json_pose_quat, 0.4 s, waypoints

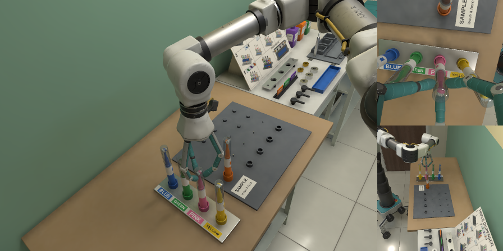R 324 -397 1029, 4 7 -100, -44 90 5, 16, tips 0 -14 199, 13 8 199, -13 7 198. Base. Camera 283 50 1610, 8 -74 -67, -99 0 -11
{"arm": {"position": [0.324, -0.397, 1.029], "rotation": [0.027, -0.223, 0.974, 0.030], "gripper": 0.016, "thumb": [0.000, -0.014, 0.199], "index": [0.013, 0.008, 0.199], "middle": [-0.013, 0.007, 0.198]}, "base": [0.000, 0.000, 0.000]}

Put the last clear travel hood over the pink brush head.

{"arm": {"position": [0.324, -0.396, 1.029], "rotation": [0.026, -0.232, 0.972, 0.031], "gripper": 0.018, "thumb": [0.000, -0.015, 0.199], "middle": [-0.013, 0.007, 0.199]}}
